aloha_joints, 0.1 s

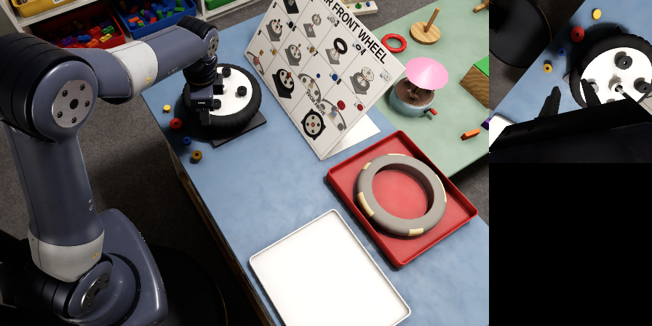R joints -31 30 86 1 65 58, 440 232 124, -1 0 -100, 46 89 0, 42. Torso joints 412. Base. Camera 249 -266 843, 24 41 -88, 86 -51 0
[-0.543, 0.516, 1.497, 0.009, 1.130, 1.016, 0.38, 0.412, 0.000, 0.000, 0.000]

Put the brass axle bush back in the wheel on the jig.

[-0.536, 0.463, 1.677, 0.014, 1.008, 0.721, 0.38, 0.412, 0.000, 0.000, 0.000]
